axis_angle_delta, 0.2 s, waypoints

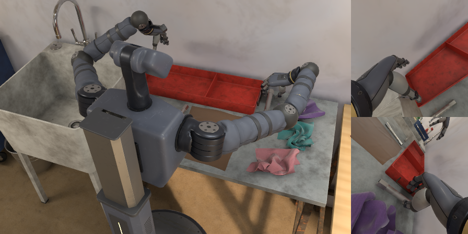R 659 -268 66, 17 20 -97, -16 97 17, 36, tips 15 22 124, 21 72 125, 4 72 125, -12 73 122, -28 75 109. L 560 244 236, 0 0 -100, -100 0 0, 96, tips 15 12 123, 21 -106 124, 4 -106 125, -13 -107 122, -28 -104 102. Base. Camera -632 -558 1141, 62 39 -68, 48 -87 -6

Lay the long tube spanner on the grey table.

right position: 0.3 0.2 -1.5; rotation: -0.86 0.50 0.02 0.5; gripper: 3.6; thumb: 0.0 0.0 0.0; index: 0.0 -0.1 0.0; middle: 0.0 -0.1 0.0; ring: 0.0 0.0 0.0; little: 0.0 0.0 0.0
left position: 0.0 0.0 0.0
base: 0.0 0.0 0.0
